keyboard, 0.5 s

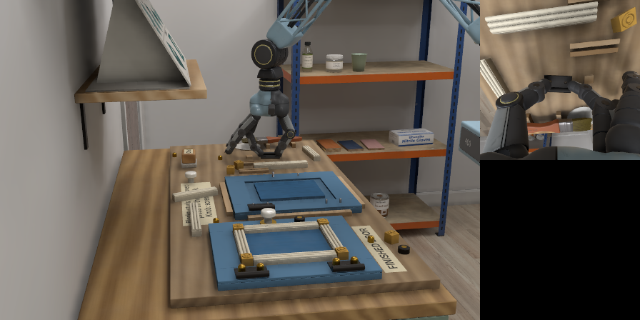R 78 464 1598, -1 100 0, -100 -1 3, 31, tips 0 -29 176, 30 115 164, 0 25 178, -30 115 164. Base. Camera 507, 0 30 95, 100 1 0

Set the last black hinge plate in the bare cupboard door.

> d2 r11 s9 q4 x15 index 0 -12 8 ring 0 -12 8
